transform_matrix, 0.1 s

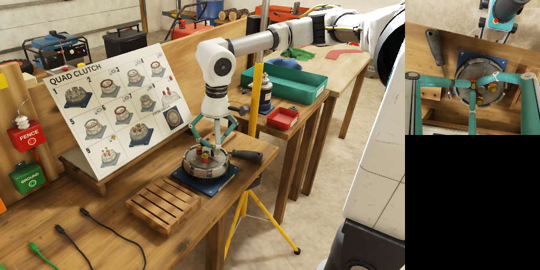R 437 -198 56, 1 0 -100, 35 94 0, 15, tips 0 -10 166, 14 8 168, -14 8 167. Base. Camera 59 414 591, 48 -69 -54, -82 -57 0
matrix: -0.935 0.354 0.007 0.437 0.354 0.935 0.002 -0.198 -0.006 0.004 -1.000 0.056; gripper: 0.015; thumb: 0.000 -0.010 0.166; index: 0.014 0.008 0.168; middle: -0.014 0.008 0.167
base: 0.000 0.000 0.000

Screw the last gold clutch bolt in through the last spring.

matrix: -0.994 -0.109 0.004 0.437 -0.109 0.994 0.006 -0.197 -0.005 0.006 -1.000 0.053; gripper: 0.018; thumb: 0.000 -0.012 0.166; index: 0.016 0.009 0.168; middle: -0.015 0.008 0.167
